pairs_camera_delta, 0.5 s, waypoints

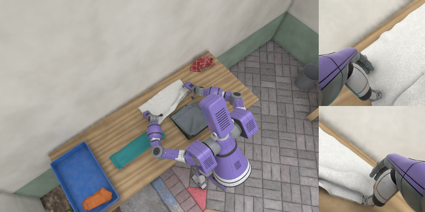R 246 -155 2221, -13 20 97, -62 -78 8, 51, tips 14 14 124, 21 80 125, 4 80 126, -13 80 122. L -89 105 2133, 4 43 90, 59 72 -37, 53, tips 15 -13 125, 21 -81 125, 4 -81 125, -13 -82 122. Base. Camera 1983, -5 -43 -90

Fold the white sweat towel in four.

R: position x=+0 y=+1 z=+4 rotation rx=-0.9 ry=+1.2 rz=-0.5 grip=+1 thumb thumb_x=+0 thumb_y=+0 thumb_z=+0 index index_x=+0 index_y=+0 index_z=+0 ring ring_x=+0 ring_y=+0 ring_z=+0 | L: position x=+0 y=+1 z=+3 rotation rx=+0.1 ry=+0.0 rz=-0.1 grip=+1 thumb thumb_x=+0 thumb_y=+0 thumb_z=+0 index index_x=+0 index_y=+1 index_z=+0 middle middle_x=+0 middle_y=-1 middle_z=+0 ring ring_x=+0 ring_y=+0 ring_z=+0 | base forward=+0 left=+0 turn_left=+0.0
